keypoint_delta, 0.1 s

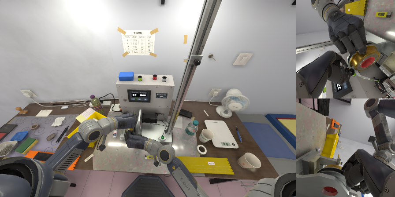R -101 552 260, -37 37 85, -93 -14 -35, 0, tips 21 44 80, 18 42 122, 6 43 75, -10 40 66, -22 39 59. L -99 495 326, 5 57 82, -99 -7 11, 10, tips 13 -29 124, 17 -63 124, 6 -45 70, -10 -42 62, -21 -40 56. Base. Head 3 46. Camera 1504, 0 71 70, 100 0 0

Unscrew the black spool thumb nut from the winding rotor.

R502504513506498502505499503t500500499i502493496m500500500r500500501l500500500 L500501502508500499493499501t489494500i511505500m500500500r500500500l500500500 B500500500 E500500
